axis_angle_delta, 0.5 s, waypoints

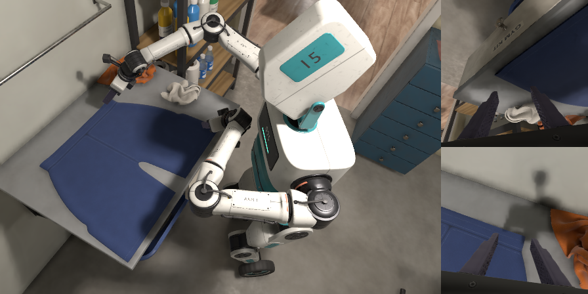R 681 -377 249, 49 -19 -85, -36 -93 0, 65. L 273 -234 243, 22 -57 -79, 93 37 0, 65. Base. Camera 436 504 1201, -16 -53 -83, -99 11 12

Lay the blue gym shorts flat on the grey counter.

right position: 1.9 -0.6 -3.7; rotation: 0.07 -0.99 -0.13 0.3
left position: -1.1 -1.2 -3.0; rotation: -0.61 -0.17 -0.77 0.2
base: 0.0 0.0 0.0
